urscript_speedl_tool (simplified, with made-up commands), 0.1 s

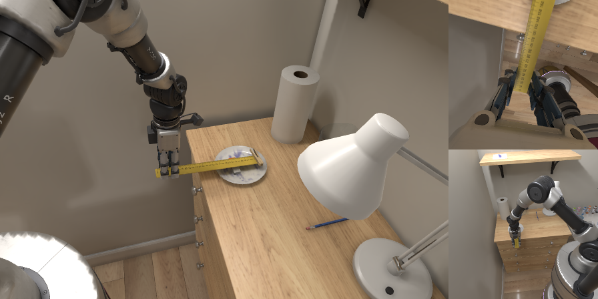R -133 631 575, -7 100 -2, 28 0 -96, 33. Camera 690, 2 70 72, 100 -4 0

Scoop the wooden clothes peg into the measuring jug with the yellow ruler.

speedl(in_tool([0.010, 0.023, -0.086, -0.01, 0.33, 0.01]), a=5)
rq_move(255)
